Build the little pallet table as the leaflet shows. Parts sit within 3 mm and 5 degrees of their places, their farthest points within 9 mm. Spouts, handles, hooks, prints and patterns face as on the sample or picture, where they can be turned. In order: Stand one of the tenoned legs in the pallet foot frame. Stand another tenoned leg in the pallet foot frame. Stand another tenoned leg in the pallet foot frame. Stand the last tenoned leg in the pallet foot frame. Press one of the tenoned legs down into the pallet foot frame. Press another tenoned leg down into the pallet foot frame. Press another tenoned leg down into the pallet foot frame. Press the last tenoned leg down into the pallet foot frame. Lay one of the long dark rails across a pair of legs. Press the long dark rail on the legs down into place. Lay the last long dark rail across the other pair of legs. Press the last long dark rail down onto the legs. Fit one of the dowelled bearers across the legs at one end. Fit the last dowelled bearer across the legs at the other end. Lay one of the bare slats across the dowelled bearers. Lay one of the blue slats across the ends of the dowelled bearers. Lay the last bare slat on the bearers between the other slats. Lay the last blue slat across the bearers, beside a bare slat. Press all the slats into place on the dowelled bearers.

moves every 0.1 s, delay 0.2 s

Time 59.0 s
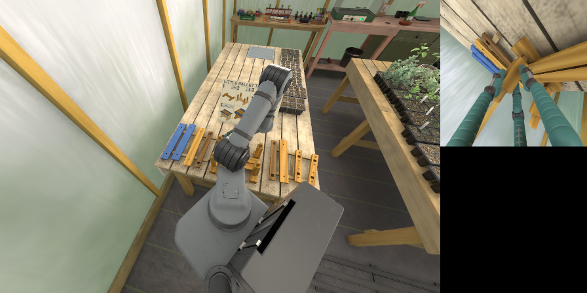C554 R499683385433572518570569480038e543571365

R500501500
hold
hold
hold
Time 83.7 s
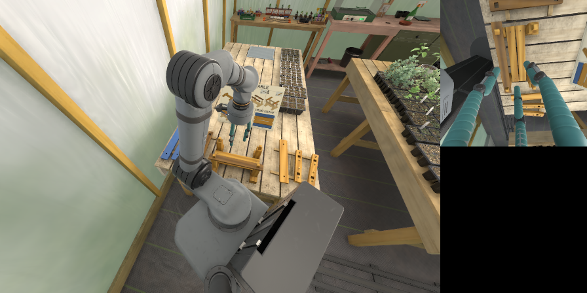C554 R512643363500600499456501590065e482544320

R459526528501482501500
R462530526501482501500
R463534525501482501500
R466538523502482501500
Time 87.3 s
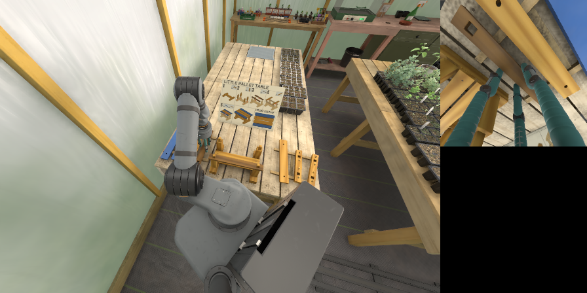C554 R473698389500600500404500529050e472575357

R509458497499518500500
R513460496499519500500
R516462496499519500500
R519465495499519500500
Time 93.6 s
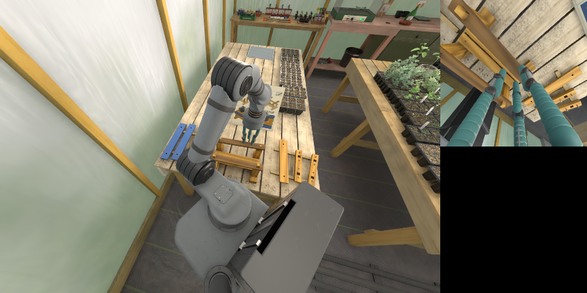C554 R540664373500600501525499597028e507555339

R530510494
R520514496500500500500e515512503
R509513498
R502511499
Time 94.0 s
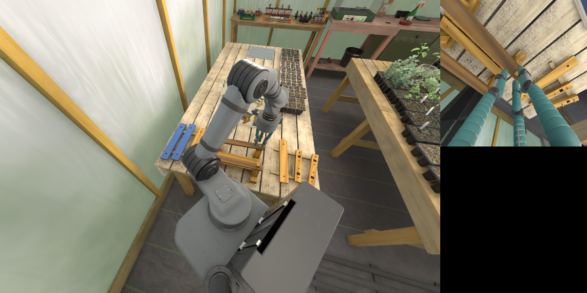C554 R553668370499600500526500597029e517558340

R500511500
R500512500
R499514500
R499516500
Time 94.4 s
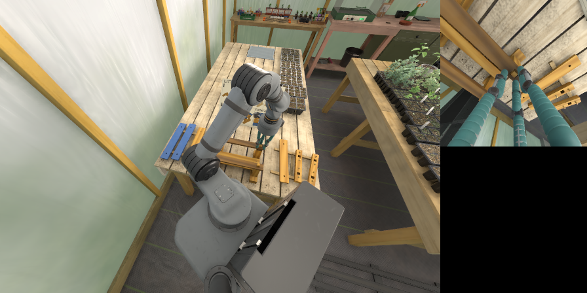C554 R555671370499600500526500597029e519560341

R499518501
R499518501
R499518501
R499518501
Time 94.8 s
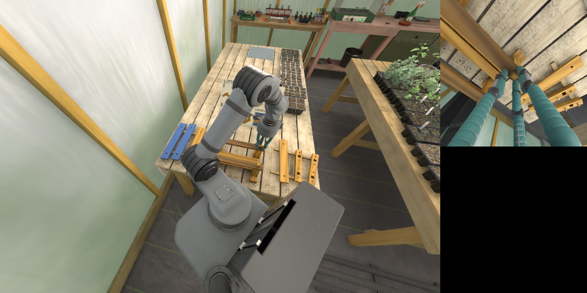C554 R555674371500600501526499597029e520562344

hold
hold
R499499501
R500482501500500500536
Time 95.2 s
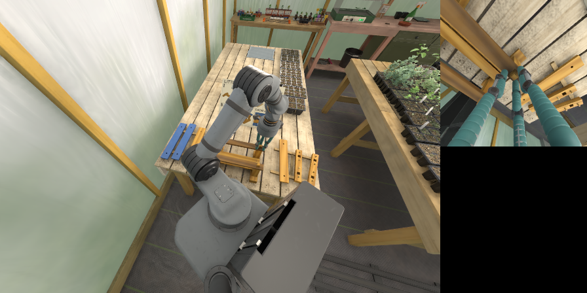C554 R555674371500600500526500597029e520562344

R502474500500499500500
R503476497500497500500
R512482496500492500500
R522485497500486500500
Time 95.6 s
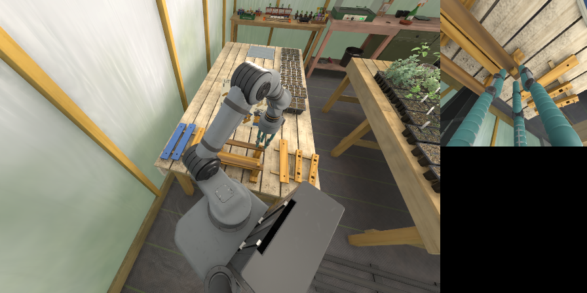C554 R555667370499600500525500597040e518558341

R529489494500482500500
R531492492500481500500
R533495491500481500500
R536498492500481500500
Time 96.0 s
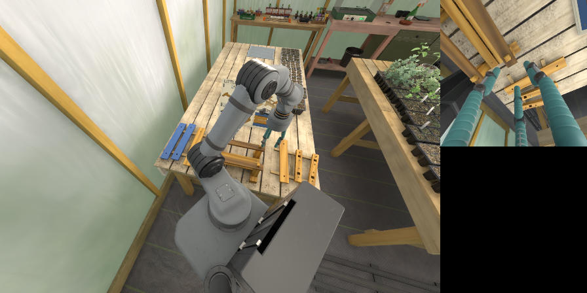C554 R566661367499600500500500600065e524557339

R537501492500481500500
R537503491500481500500
R537505491500481499500
R537507491500481499500
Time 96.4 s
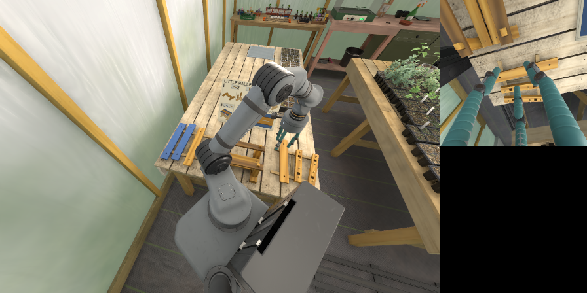C554 R582660363499600500471500596065e536560339

R537509491500481499500
R537512491500481500500
R535515492500481500500
R534517493500481499500
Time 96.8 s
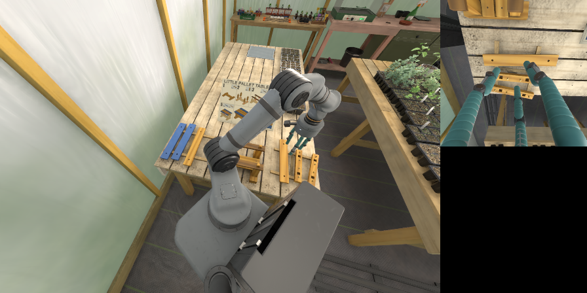C554 R596664360499600500448500586065e545563339

R531520493500481499500
R528523493500481499500
R525527494500481499500
R522529496501481499500
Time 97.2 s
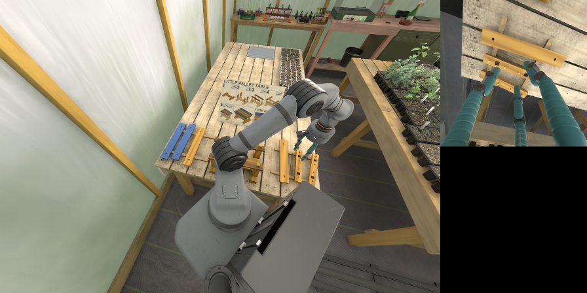C554 R611673356499600499423500564065e562572339

R516531497501481499500
R510531497500483500500
R505524499500488500500
R502516500500492499500
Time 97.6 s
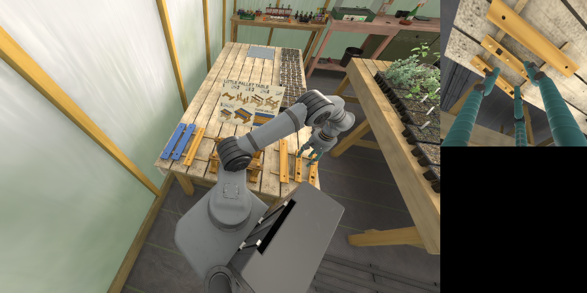C554 R619686354499600499409500541065e571581339

R500507500e497506501
hold
hold
R500501500500500500500
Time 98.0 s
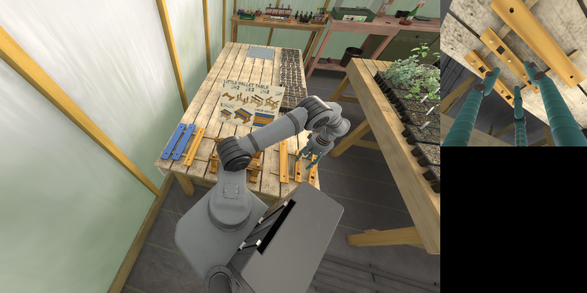C554 R619691354500600499406500534065e572585340

hold
hold
hold
R500505500
R500511501
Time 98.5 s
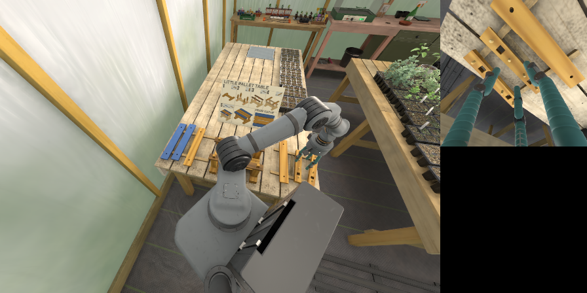C554 R619691354500600499406500534065e572585340

R500516501501500500500
R500518501
R500516500
R500512501
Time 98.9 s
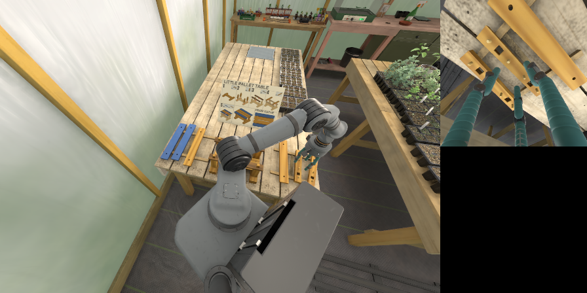C554 R619697354500600500406500534065e573589340

R500510500500500500500
R500509500500500500476
R499506500
hold
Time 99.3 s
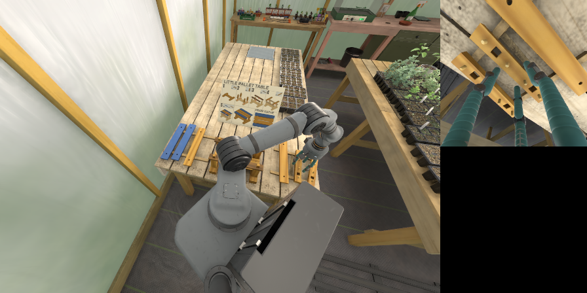C554 R619702355500600500406500534065e574592340

R499501500
hold
hold
hold
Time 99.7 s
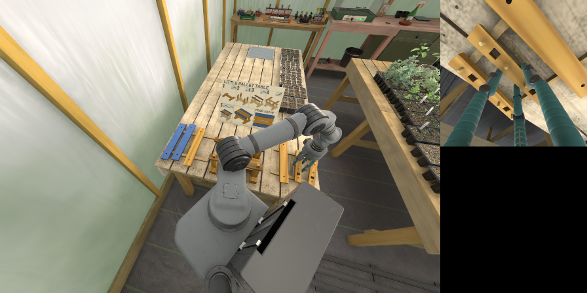C554 R619703355500600500406500534051e574593340

hold
R499494500
R498485500
R492473500
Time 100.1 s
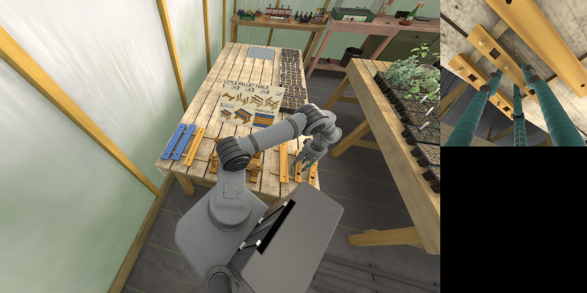C554 R619703355500600500406500534050e574592340

R483466500500499501500
R472464500
R463467500500498501500
R457470499
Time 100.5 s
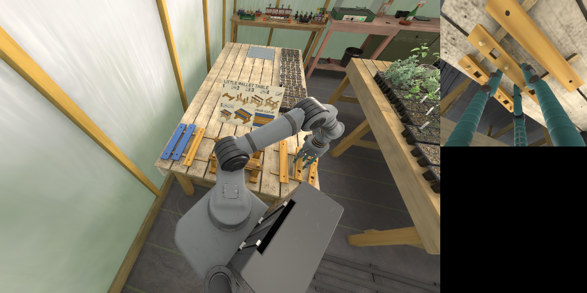C554 R614691355500600501406500533049e566580339

R455472499499499501500
R454474499499499501500
R453475500499498501500
R452477500
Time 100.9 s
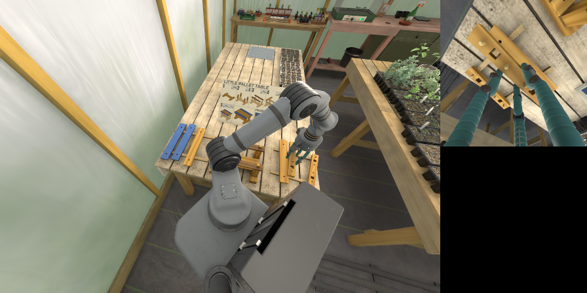C554 R595678355501600501405500531049e548567338

R451479500499499501500
R450481500500498502500
R450484500
R451489500499499501500
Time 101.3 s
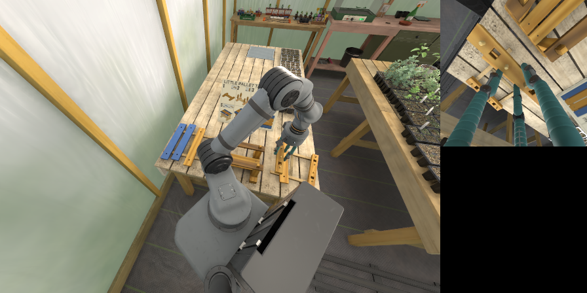C554 R575668355501600501404500529049e530556335

R455495500499498501500
R469503500
R485508500500499501500
R495507500
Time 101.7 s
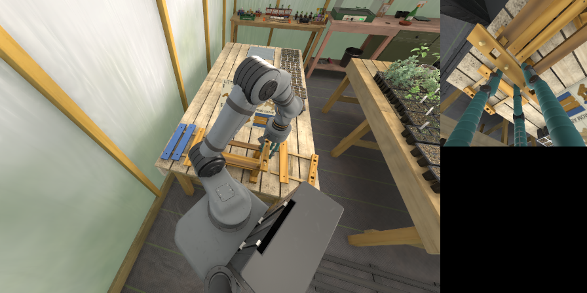C554 R555664355500600501404500526049e516551332

hold
hold
hold
hold
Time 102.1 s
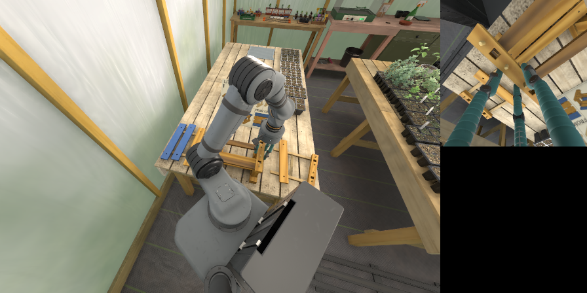C554 R552666355499600501403499526049e516552332

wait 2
R500503500
R500506500500501500500
R500507500
R500507500
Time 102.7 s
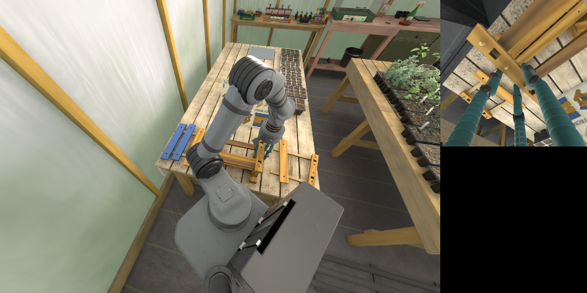C554 R553667355499600501403499526049e516552333

R499507499
R500506499
R500506500
R499506500
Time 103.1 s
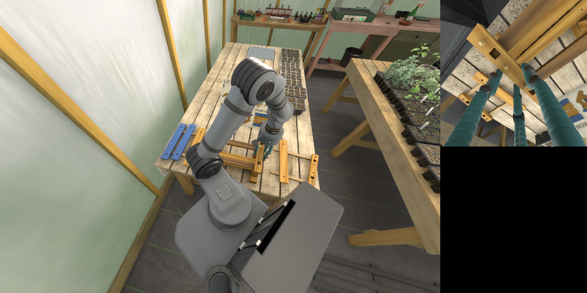C554 R553670355499600501404499527049e518554333

hold
hold
hold
R500504500
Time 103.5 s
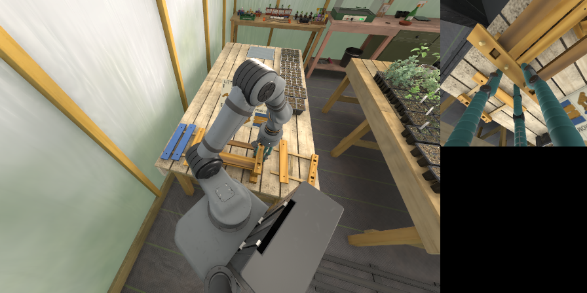C554 R552672355499600500404499526049e519554334

R500507500
R499508500
R499508500
R499506500
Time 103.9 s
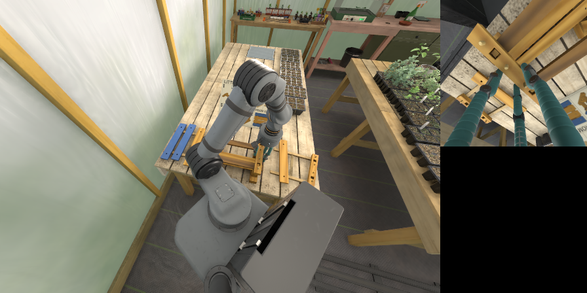C554 R553673355499600500404499526049e520555335

hold
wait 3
R499503500500500500512
R499501500
hold
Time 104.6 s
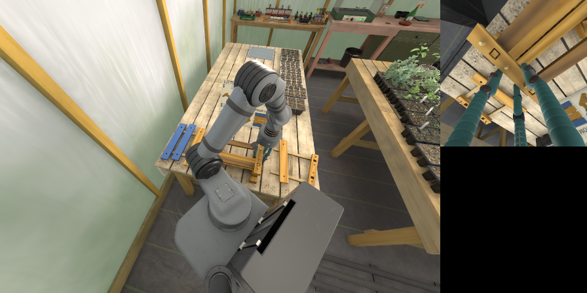C554 R553674355499600500404499526049e520555335

hold
hold
hold
hold
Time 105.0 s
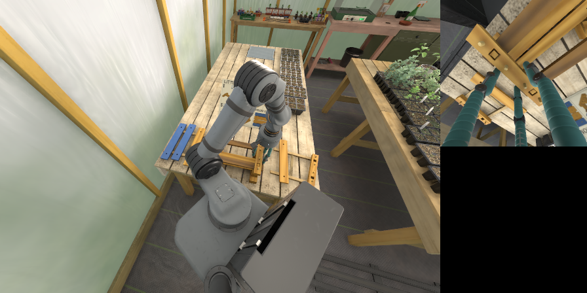C554 R552674355499600500404499526062e520555335

hold
R500493500500500500503
R501486500
R504480500
R509478499500501500500
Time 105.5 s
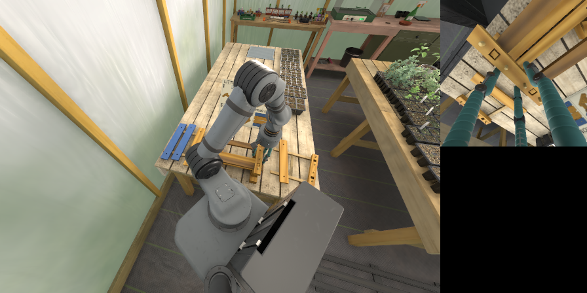C554 R552672355499600500404499526063e518554334

R524485498500502500500
R539495497500503500500
R548504496500503500500
R550509496500503500500
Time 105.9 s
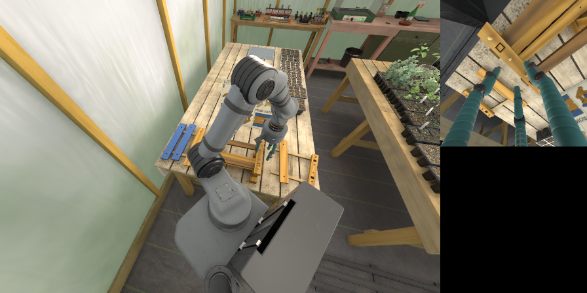C554 R560665354500600500404500528065e523553333

R550511495500504500500
R550512495500504499500
R550514495500503499500
R550515496500503499500
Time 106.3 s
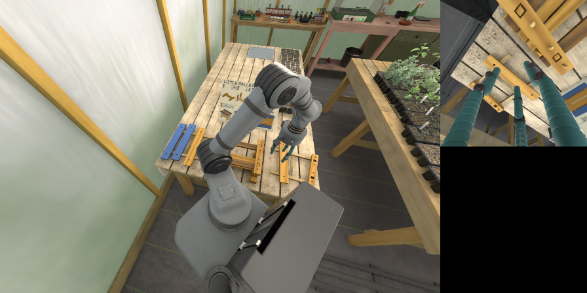C554 R581668352499600500406499534065e540560335

R550516496500503499500
R549517496500503499500
R549517496501503499500
R549517496501503499500
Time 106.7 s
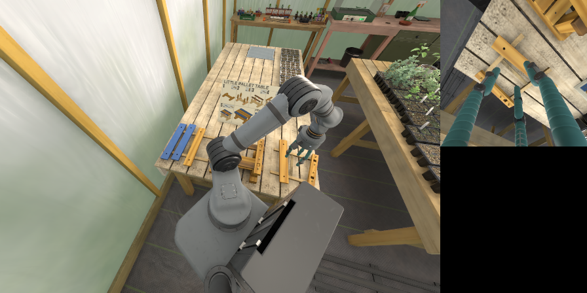C554 R603675350499600499407499538065e559570336

R548519495501503498500
R547520496500503498500
R545520497500503499500
R541519497501504499500
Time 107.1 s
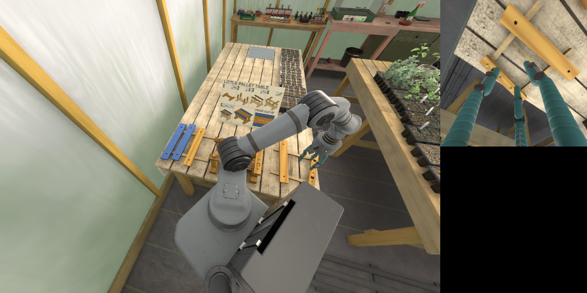C554 R623683348499600499409499542065e576582335

R529516498501503498500
R516511499501502498500
R506505501
R502502501
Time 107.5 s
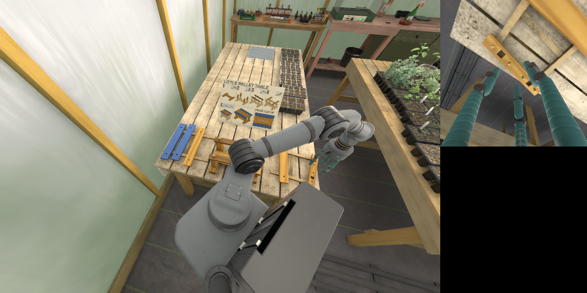C554 R638691346499600499411499546065e587592333

hold
hold
hold
hold
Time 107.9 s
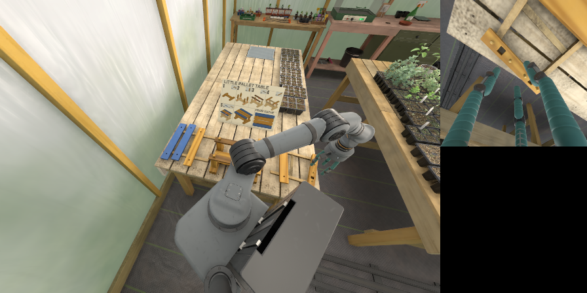C554 R639692346500600500411500546065e587592333

hold
R500505502
R500510503
R500515503e502515503
R500517502
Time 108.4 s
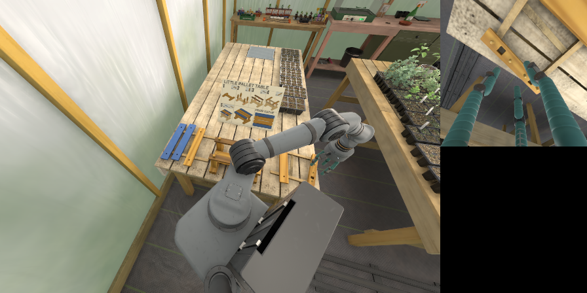C554 R639693347500600500411500546065e588594334

R500516501
R501512501
R500510500
R500508500500500500476
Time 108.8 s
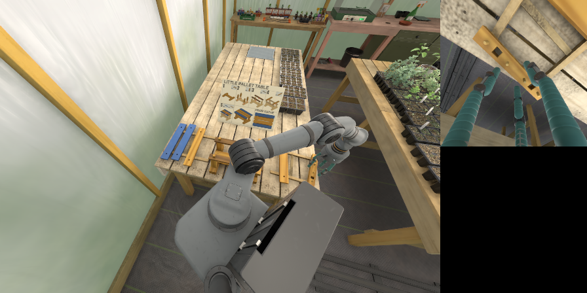C554 R639700347500600500411500546065e588599334

R499506500
R499503501
hold
hold
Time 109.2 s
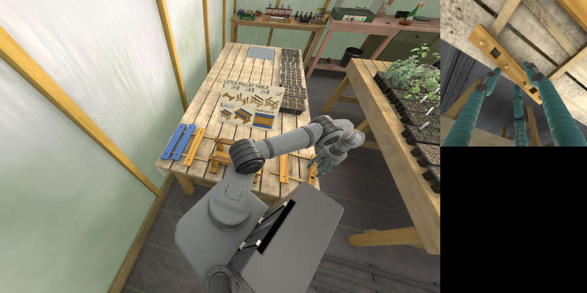C554 R639703347500600500411500547053e588601335

hold
hold
hold
R500493500
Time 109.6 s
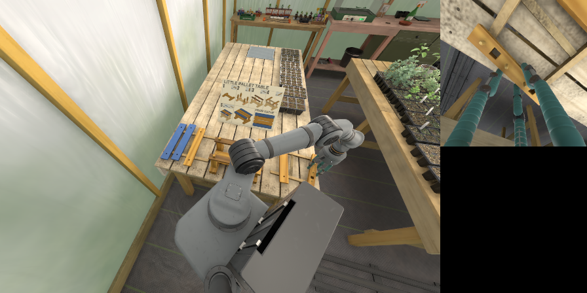C554 R639703348500600500411500546050e588601335

R499484500
R497470500500499500500
R492459501
R482454503500499501500
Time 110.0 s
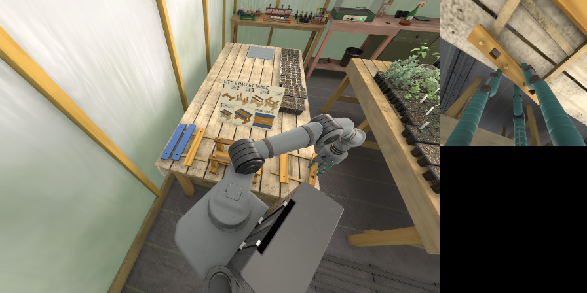C554 R638698348500600500411500546050e586596334

R472456505500498501500
R463462506499497501500
R456469507499498501500
R452475507499498501500
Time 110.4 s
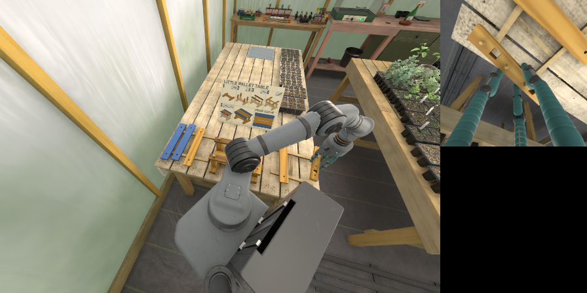C554 R630679349501600501410500544050e575580335

R450478508499498501500
R449482508499498501500
R448485508
R447488508500498501500
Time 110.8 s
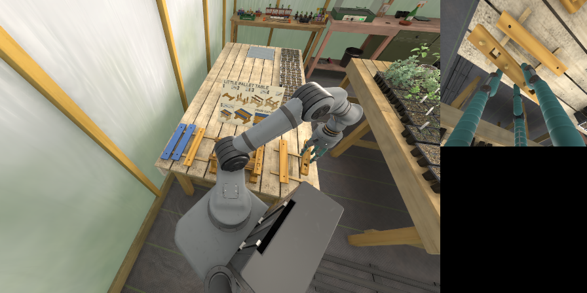C554 R610668353501600500409501541050e556567337

R447490509500498502500
R447492509499498502500
R447493509499498501500
R446495508
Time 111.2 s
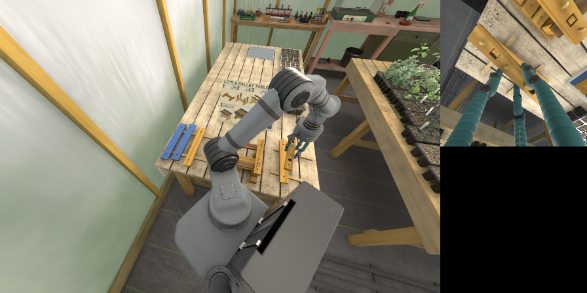C554 R587663356500600500408500539050e538558337

R446495508500498501500
R447496509
R447498509500498501500
R446499508
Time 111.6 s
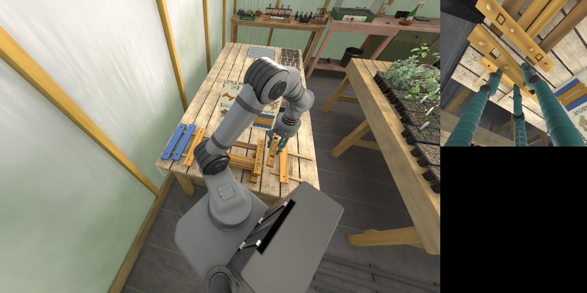C554 R564661360500600500407500536050e520552335

R447499508500498501500
R447500509
R447501509500498501500
R447502509500498501500
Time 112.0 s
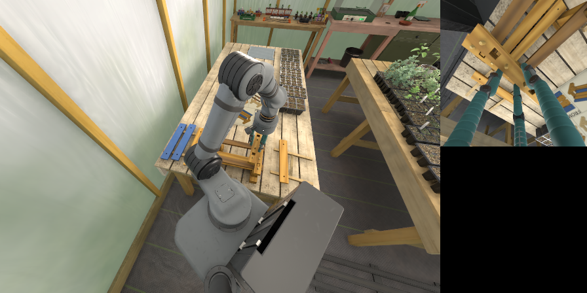C554 R541660364500600500406500534050e504549333

R446503508500498501500
R446504509500498501500
R447504509500497501500
R450506508
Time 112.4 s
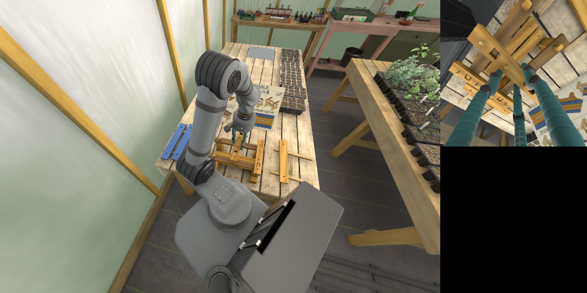C554 R521661367500600500405500531050e494548332

R455507507501498500500
R467507505501498501500
R479506503500498501500
R491504502
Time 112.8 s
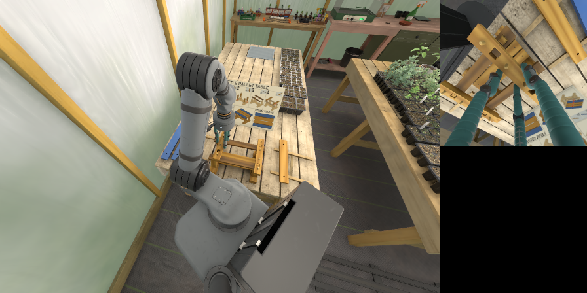C554 R497664371500600500404500528050e482549332

hold
hold
hold
hold
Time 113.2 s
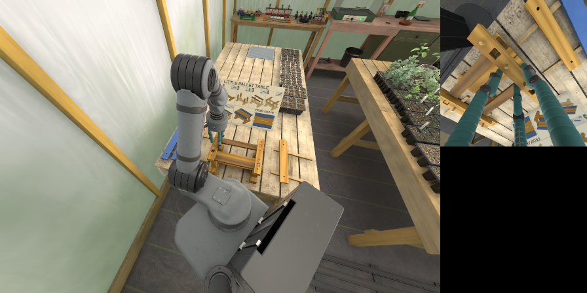C554 R494666372499600500404499527050e481549333

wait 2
R501502498
R501505496
R501507496
R501507497500499499500
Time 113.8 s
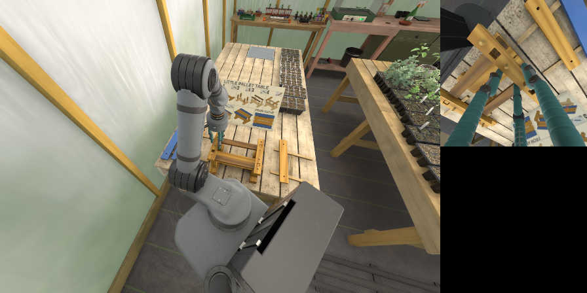C554 R494666371499600500404499527050e482550333

R501507498
R500508499
R500507500
R499506500
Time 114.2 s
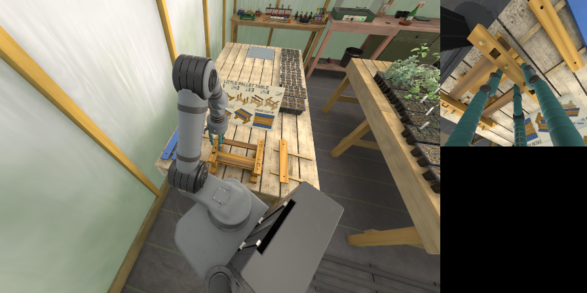C554 R494670370500600500403500526050e482551334

R499505500501501500500
R499503500
hold
hold
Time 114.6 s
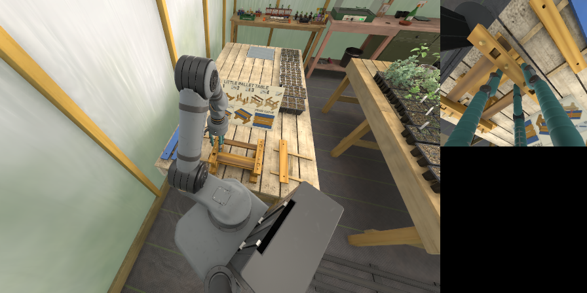C554 R494671370500600499403500526050e482551335

R499505500
R499507500e499506500
R499508501
R499508500
hold
